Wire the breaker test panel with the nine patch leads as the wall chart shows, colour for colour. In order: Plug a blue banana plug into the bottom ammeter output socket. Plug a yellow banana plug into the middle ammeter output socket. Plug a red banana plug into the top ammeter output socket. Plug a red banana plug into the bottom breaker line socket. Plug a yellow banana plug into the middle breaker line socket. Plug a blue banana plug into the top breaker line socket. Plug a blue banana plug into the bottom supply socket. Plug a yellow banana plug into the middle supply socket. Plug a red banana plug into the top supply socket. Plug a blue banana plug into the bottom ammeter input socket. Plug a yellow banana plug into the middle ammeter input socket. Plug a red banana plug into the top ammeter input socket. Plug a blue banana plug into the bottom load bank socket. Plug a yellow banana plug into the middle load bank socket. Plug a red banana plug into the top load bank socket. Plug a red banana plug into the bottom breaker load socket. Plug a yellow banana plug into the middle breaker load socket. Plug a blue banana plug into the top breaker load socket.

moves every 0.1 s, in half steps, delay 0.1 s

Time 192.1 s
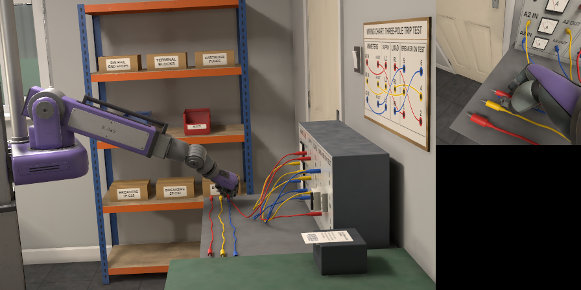C511 R504641770496587549600503503000t516537622i516560621m506533578r492530570l483531563e456588738

Rt499502499i500499500
Rt499501500m500501502r500500501l500500503
Rm500501502r500500501
Rt500502499i501496499m500501503r500500502l501501503
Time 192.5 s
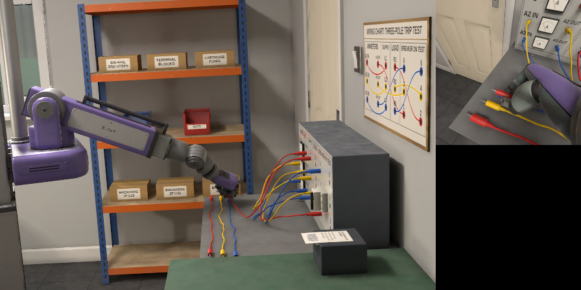C511 R504641770496587549600503503000t516536622i516561622m506534580r492530572l482531564e456588738

Rt500508497i501492498m500500501r499500500l501501501
Rt501509497m500499496r500499496l501500497
Rt501507498i501494499
R500496500500502500500m500499496r500499496l501500497
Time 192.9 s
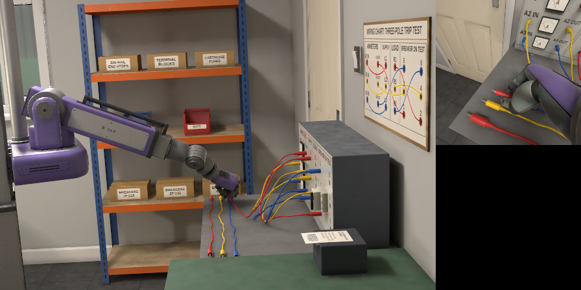C511 R504641770496587549600503503000t516536622i516560622m506534579r492530572l483531563e456589738

R506486499502510501500m501499496r500500496l501500498
R512470500502522501500
R522456503502534504500
R531444504502542504500i501494498m500500499r500500497
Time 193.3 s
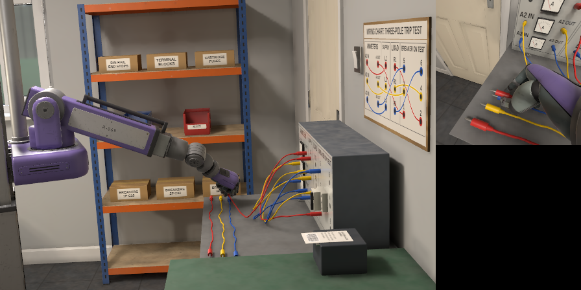C511 R506637770500587550600504492000t516536622i516560622m507533575r492529568l483531560e455584741

R540442505502548504500t501509497i501492498m500500498r500500497l501500499
R543442507502550504500t501510496i501490497m500500497r500500496l501500498
R548442508502550504500t501512496i501489497
R549442506502548504500t501513495i502487496m500500498r500500497l501500499
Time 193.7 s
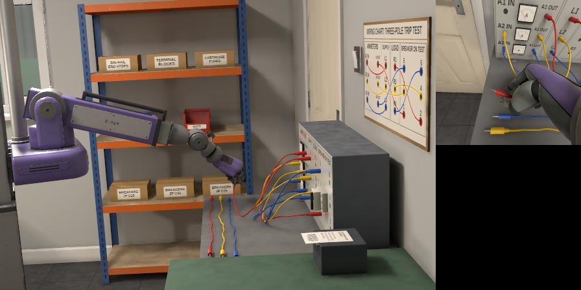C511 R515626771514586549591508460000t516537622i516560622m507533572r492529566l483531558e458574750

R549442506503550502500t501514495i502486496
R548444508503550502500t502514495l500500499
R548444508502550504500
R548444508502550504500m500500499r499500498
